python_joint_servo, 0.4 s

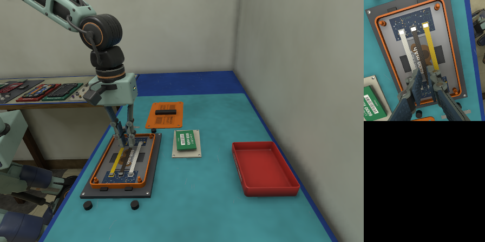R joints 23 25 -11 99 5 57 -101, 453 -252 65, 0 0 -100, -92 40 0, 13. Torso joints 220. Base. Camera 435 -750 400, 30 80 -52, 93 -38 -4
arm.servo_j([0.393, 0.434, -0.184, 1.723, 0.093, 0.991, -1.770])
arm.gripper.move(0.013)
torso.move(0.220)
base.move(0.000, 0.000, 0.000)

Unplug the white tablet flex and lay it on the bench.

arm.servo_j([0.531, 0.538, -0.192, 1.594, 0.113, 1.014, -1.914])
